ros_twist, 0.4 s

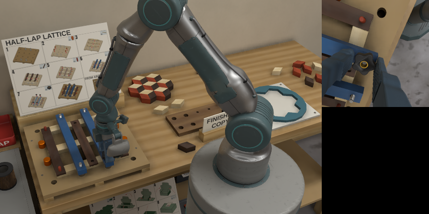R 318 332 96, 0 -1 -100, -100 -6 0, 40. Base. Camera -655 604 1077, 72 -34 -60, -41 -91 2

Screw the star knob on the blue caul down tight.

twist: {linear: {x: 0.016, y: 0.035, z: -0.001}, angular: {x: 0.00, y: 0.02, z: -2.05}}
gripper: {position: 0.030}
cmd_vel: {linear: {x: 0.000, y: 0.000}, angular: {z: 0.000}}
